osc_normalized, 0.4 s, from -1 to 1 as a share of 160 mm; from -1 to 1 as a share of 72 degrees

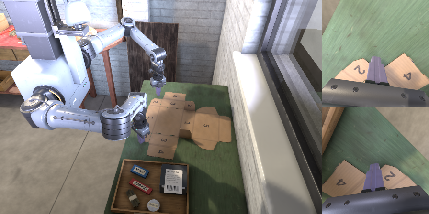R 386 -51 32, 0 0 -100, -76 65 0, 0. L 424 368 33, 0 0 -100, 87 50 -1, 0. Base. Camera 586 -842 1000, -9 74 -67, 99 11 0

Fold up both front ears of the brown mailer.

[0.004, -0.002, -0.051, -0.008, 0.003, 0.000, 0.99, -0.006, -0.006, -0.048, 0.000, -0.002, 0.007, 0.99, 0.000, 0.000, 0.000]
